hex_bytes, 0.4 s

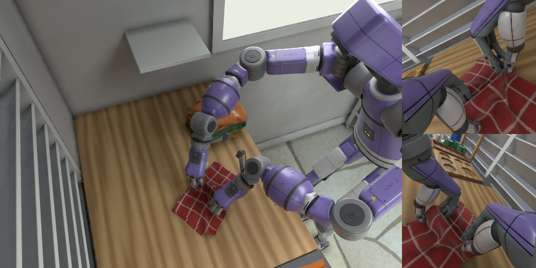R -4 964 552, 6 100 -2, -34 0 -94, 0, tips 15 39 126, 21 54 127, 4 53 126, -12 48 122. L 69 998 483, -7 99 10, 83 0 56, 46, tips 15 -15 124, 21 -77 126, 4 -75 126, -12 -76 122. Base. Camera 1823, 0 78 62, 100 0 0

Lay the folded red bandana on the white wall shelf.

800800800800800800FFF800800800800800800800800800800800800800800800800800800AF18007BC80080086180080186280080085A800800800800
